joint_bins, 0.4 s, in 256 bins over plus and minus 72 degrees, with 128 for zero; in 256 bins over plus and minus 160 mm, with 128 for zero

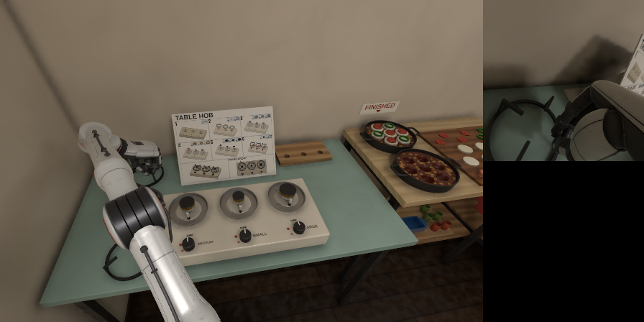R joints -26 49 52 -64 88 62, 794 211 61, 0 -1 -100, 61 -79 1, 0, tips 22 55 176, 34 75 178, 11 75 177, -14 57 86, -30 57 78. Torso joints 373. Base. Camera 9 -21 762, 73 -15 -67, -21 -98 0

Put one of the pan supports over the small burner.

129 122 128 129 129 119 0 128 128 128 128 128 128 128 128 128 128 129 125 128 129 125 128 128 128 128
